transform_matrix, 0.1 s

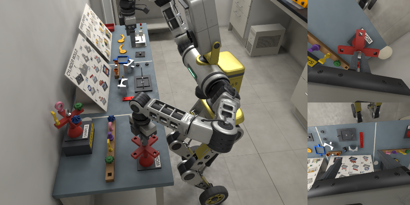R 360 -182 362, 0 0 -100, 0 100 0, 110. L 417 268 142, 0 0 -100, -42 91 0, 8. Base. Camera 511 887 915, -17 -72 -67, -96 26 -4
right matrix: -1.000 0.001 0.001 0.360 0.001 1.000 0.001 -0.182 -0.001 0.001 -1.000 0.362; gripper: 0.110
left matrix: -0.906 -0.424 0.002 0.417 -0.424 0.906 0.000 0.268 -0.001 -0.001 -1.000 0.142; gripper: 0.008
base: 0.000 0.000 0.000

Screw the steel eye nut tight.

right matrix: -1.000 0.000 0.001 0.360 0.000 1.000 0.000 -0.181 -0.001 0.000 -1.000 0.362
left matrix: -1.000 0.025 0.007 0.417 0.025 1.000 0.006 0.268 -0.006 0.006 -1.000 0.139; gripper: 0.000
